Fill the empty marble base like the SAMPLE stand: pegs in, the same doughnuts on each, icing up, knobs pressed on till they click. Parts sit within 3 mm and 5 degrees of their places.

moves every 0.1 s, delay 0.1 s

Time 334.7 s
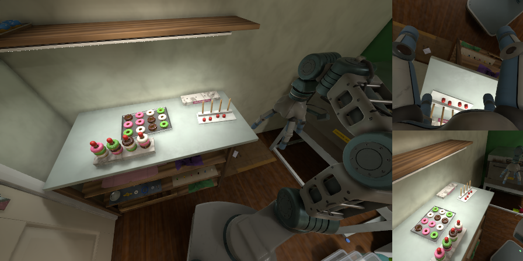C549 R588606348500600500401500513160t500407658i593500658m500593658r407500658e584550278

hold
B500500505
B502500517
B504500535
R499500501 B505500550
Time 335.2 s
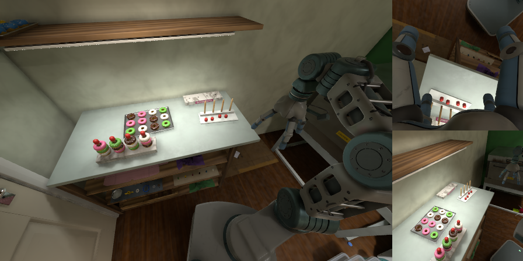C549 R588606348500600500401500513160t500407658i593500658m500593658r407500658e584550278

B505500560
R499499500 B506500565
B506500566
R499500501 B506500562
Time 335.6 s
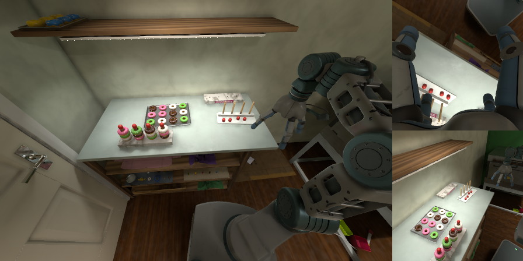C549 R588606348500600500401500513160t500407658i593500658m500593658r407500658e585550276

B505500553
B504500540
R501500499 B503500525
hold
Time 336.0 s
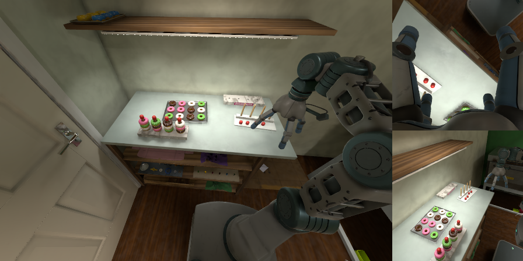C549 R588606348500600500401500513160t500407658i593500658m500593658r407500658e585550277

R502500499
hold
hold
hold
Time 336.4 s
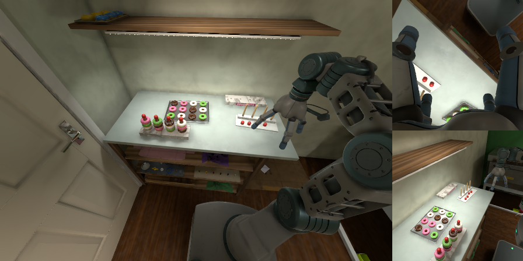C549 R588606348500600500401500513160t500407658i593500658m500593658r407500658e584550278

hold
B501500500
B509500501
B522500502
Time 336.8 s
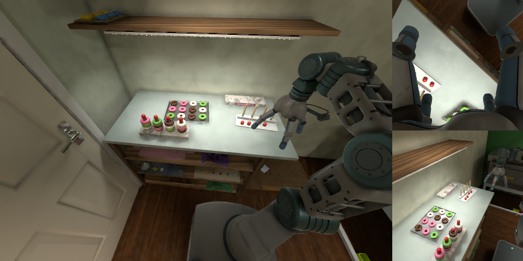C549 R588606348500600500401500513160t500407658i593500658m500593658r407500658e584550278

B535500504
B546500506
B554501507
B557501507
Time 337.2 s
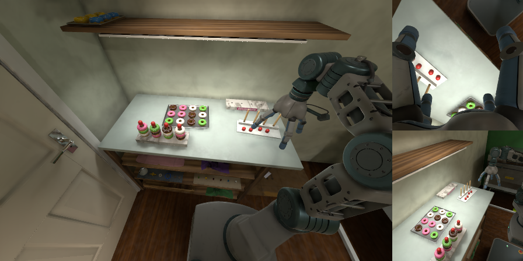C549 R588605348500600500401500513160t500407658i593500658m500593658r407500658e584550275

B557500504
B553500502
B545500504
B533500504
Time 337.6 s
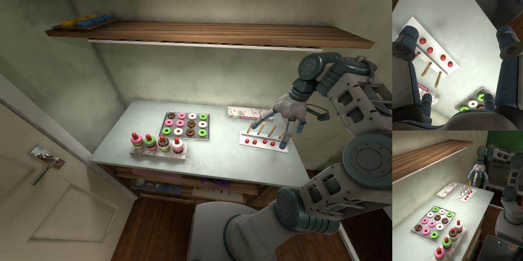C549 R588606348500600500401500513160t500407658i593500658m500593658r407500658e584550277

B520500502
hold
hold
hold
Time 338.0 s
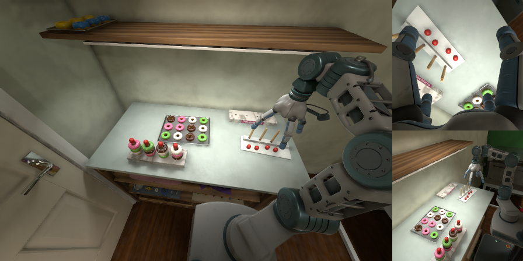C549 R588606348500600500401500513160t500407658i593500658m500593658r407500658e584550277

hold
B500500500
R500496500e500497500
R500489500e500489500
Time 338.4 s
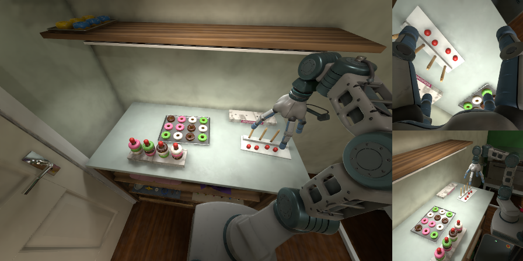C549 R588606348500600500401500513160t500407658i593500658m500593658r407500658e584550278

R500482500e500482500
R500478500e500479500
R500480500e500479500
R500486500e500485500
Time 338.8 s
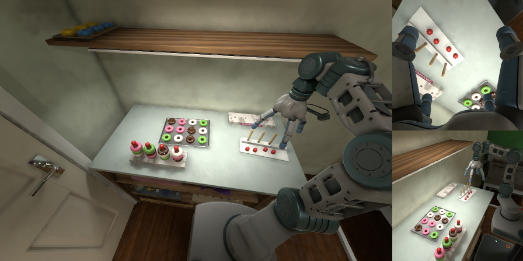C549 R588605348500600500401500513160t500407658i593500658m500593658r407500658e584551277

hold
hold
hold
hold
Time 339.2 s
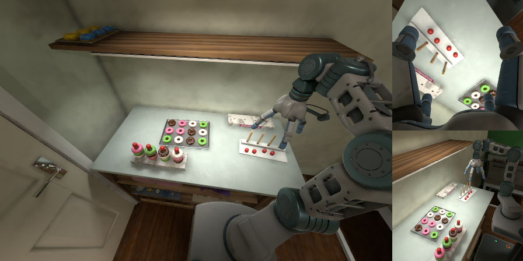C549 R588606348500600500401500513160t500407658i593500658m500593658r407500658e584550277

hold
R500501501500501500500
R500503505500503500500
R499506510500506501500
R499510516500510501500e493500515
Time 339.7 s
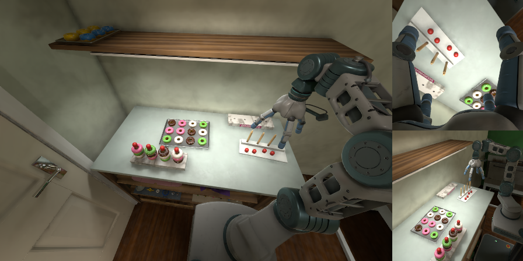C549 R588607350500600500401500516160t500407658i593500658m500593658r407500658e584550278

R499514521500513501500e490500520
R498516526500516501500e489500524
R498517527500519501500e487501526
R497520527500521501500e484501527
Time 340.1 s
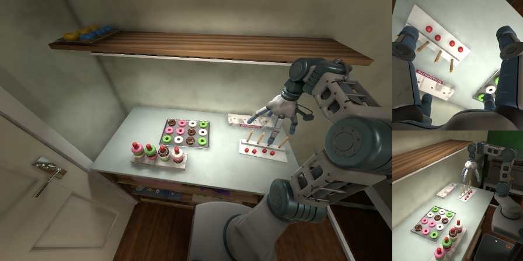C549 R588613359498600500407498537160t500407658i593500658m500593658r407500658e581550287

R496522525500521500500e482501526
R496522522500521500500e480500524
R496521519500521499500e479500522
R496521515500520498500e479501519
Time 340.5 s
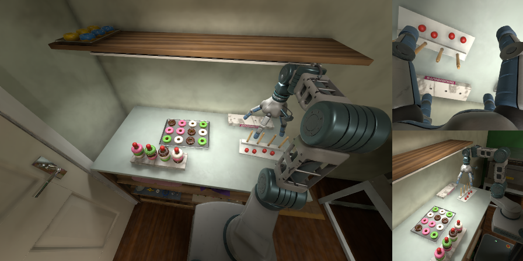C549 R586623369496600500423497564160t500407658i593500658m500593658r407500658e574550298

R497519511500518498500e480501516
R497516507500516498500e483500512
R497513504500512498500e486500509
R498509502500508498500e489501506
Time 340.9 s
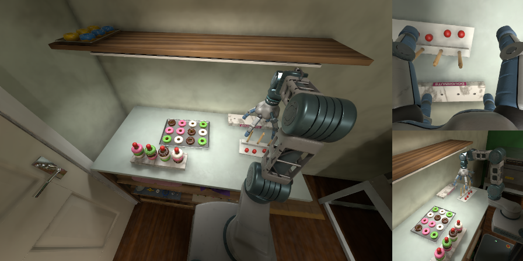C549 R585630374499600500442499582160t500407658i593500658m500593658r407500658e566551305

R499505501500505499500e493501504
hold
hold
hold
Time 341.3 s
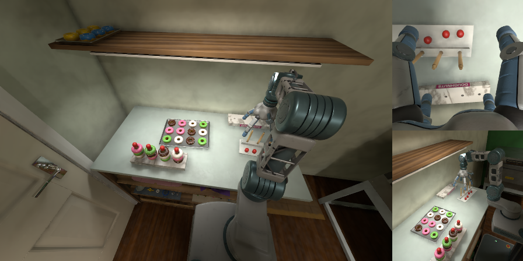C549 R584632374500600500447500585160t500407658i593500658m500593658r407500658e562551307

R499501504503500499500t500511500i490500500m500490500r510500500
R498502508506500498500t500512500i488500500m500488500r512500500
R498504509507500498500t500511500i489500500m500489500r511500500
R498505508507500498500t500511499i490500499m500490499r510500499
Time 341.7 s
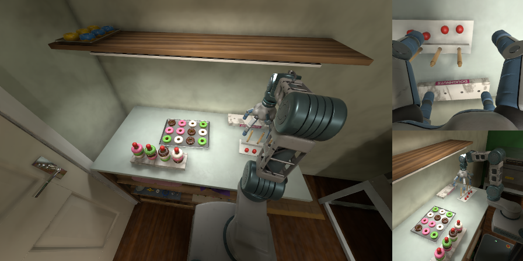C549 R584633376501600506447496585147t500418658i583500658m500583658r417500658e562550306

R499505506506500499500t500511500i490500500m500490500r510500500
R499504503504500499500t500511500i489500500m500489500r511500500
R500503501502500499500t500512500i489500500m500489500r511500500
R500501500t500511500i489500500m500489500r511500500
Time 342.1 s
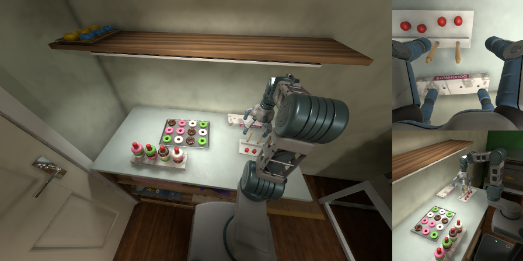C549 R583635379503599513447491585121t500431658i571500658m500571658r429500658e561550304

Rt500511500i489500500m500489500r511500500
Rt500512500i489500500m500489500r511500500
Rt500512500i489500500m500489500r511500500
Rt500512500i488500500m500488500r512500500
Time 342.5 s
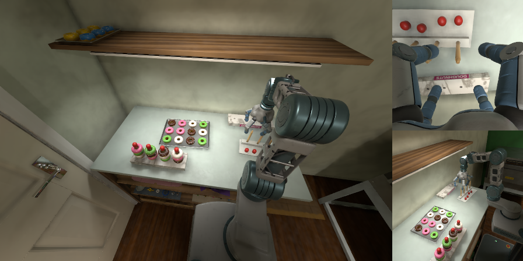C549 R583635379504599513447491584092t500447658i558500658m500558658r442500658e561550304

Rt500512500i488500500m500488500r512500500
Rt500513500i488500500m500488500r512500500
Rt500513500i487500500m500487500r513500500
Rt500506500i487500500m500487500r513500500
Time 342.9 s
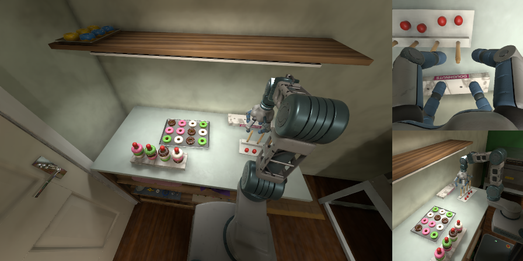C549 R583635379504599513447491584062t500463658i544500658m500544658r456500658e561550304

Rt500506500i488500500m500488500r512500500
Rt500510496i487500495m500487495r513500495
Rt500503499i495500499m500495499r505500499
R500506500t500502500i495500499m500495499r505500499
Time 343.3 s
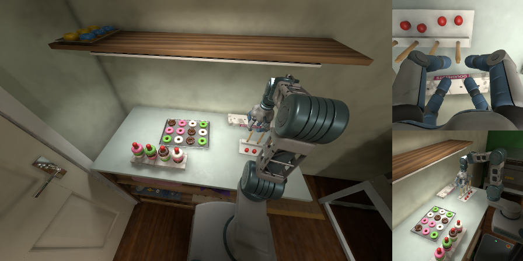C549 R583635379504599513447491584036t500474656i529500656m500529656r471500656e561550304

R500518499t500501502i499500502m500499502r501500502
R500529499i498500501m500498501r502500501
R499535499t500504500i497500501m500497501r503500501
R499534499t500505500i496500500m500496500r504500500
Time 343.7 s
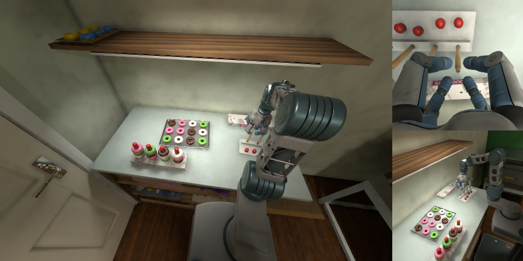C549 R583644378504599513447491584033t500475658i527500657m500526657r473500657e561550306

R500528499t500505500i496500500m500496500r504500500
R500518499501500500500t500505500i495500500m500495500r505500500
Rt500505500i496500500m500496500r504500500
R500501500t500505500i496500500m500495500r505500500
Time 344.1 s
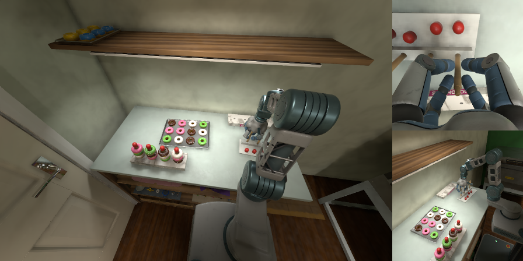C549 R583654378503599513447490584021t500481657i521500657m500521657r479500657e563551311

Rt500505500i495500500m500495500r505500500
Rt500505500m500495500r505500500
Rt500505500i495500500m500495500r505500500
Rt500505500i495500500m500495500r505500500
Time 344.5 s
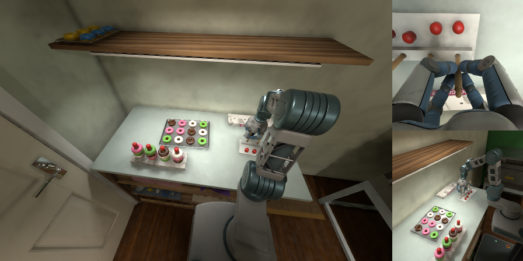C549 R583654378504599514447490584010t500487658i516500657m500516658r484500657e563551311

Rt500500499i495500500m500500499r505500500
Rt500502499i499500500m500497499r502500500
R500495500t500506497i494500496m500491496r507500496
R500484500t500510495i488500493m500485493r512500492
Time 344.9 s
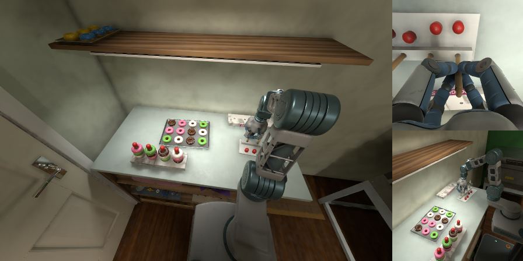C549 R583654378503599514447490584009t500488658i514500658m500516658r486500658e563551311

R500475500t500512494i485500491m500482491r515500491
R500471500m500483491
R499475508
R496484521499499500500
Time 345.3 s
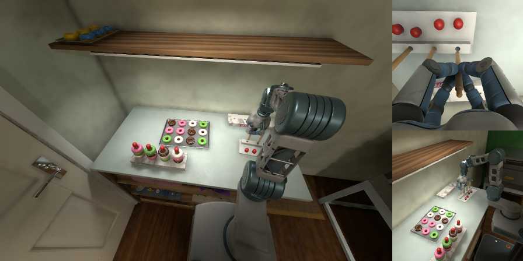C549 R583644379504599514447490584006t500489657i513500657m500515658r487500657e562550307

R494491535499498500500
R493495545
R493498550500498500500
R492503552500498500500
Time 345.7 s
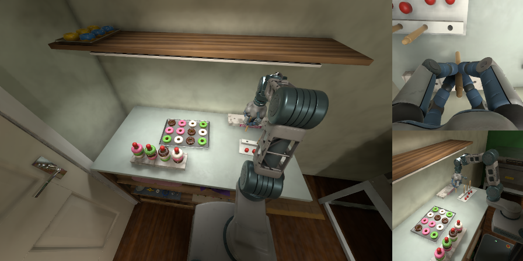C549 R581640392503599513446491584006t500489657i513500657m500515658r487500657e562553317

R491504552500498500500
R489498551500497500500
R488491549
R489487547501498500500
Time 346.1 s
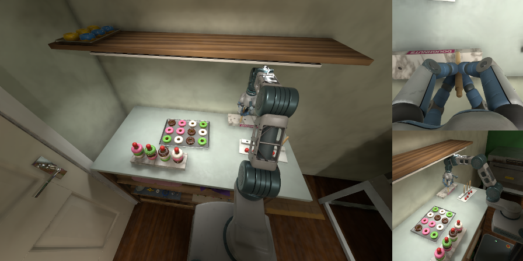C549 R576640416502599511442492581006t500489657i513500657m500515658r487500657e562563336

R491488540501498500500
R494494528
R497500517
R499507508
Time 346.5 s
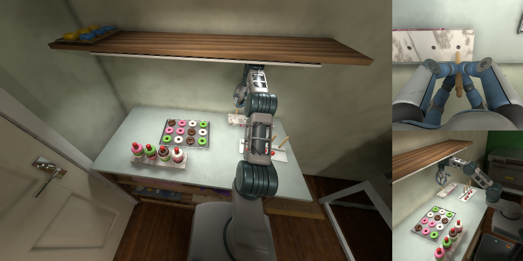C549 R573636430502599511441492580006t500489657i513500657m500515658r487500657e561578351

R500511503
R500507500
hold
hold
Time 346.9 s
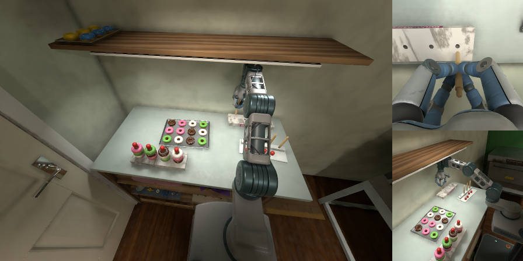C549 R573640432502599512441492580006t500489657i513500657m500515658r487500657e561581353

hold
R500507499
R500514498
R500515498
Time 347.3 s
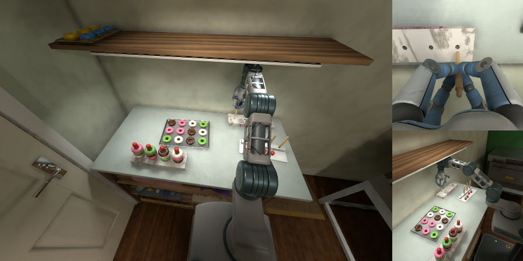C549 R572641431502599512441492580006t500489657i513500657m500515658r487500657e561580353

R500513499
R501511500
R501510500
R501509500
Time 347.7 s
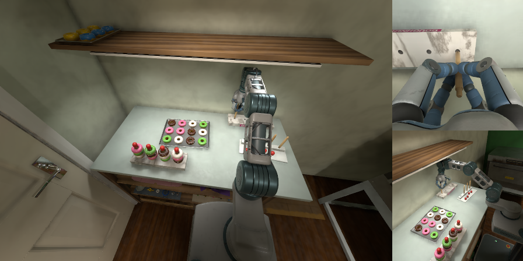C549 R573647431502599512441492580006t500489657i513500657m500515658r487500657e561579352

R500508499
R501508499
R501509499
R501510500
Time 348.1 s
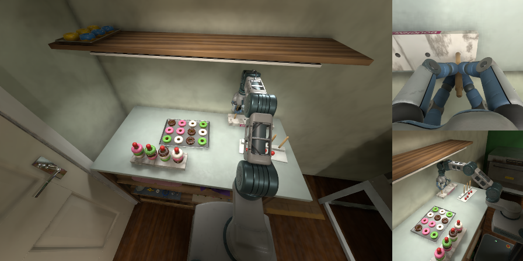C549 R573651431502599512441492580006t500489657i513500657m500515658r487500657e561579352

R501510499
R501507499
hold
hold
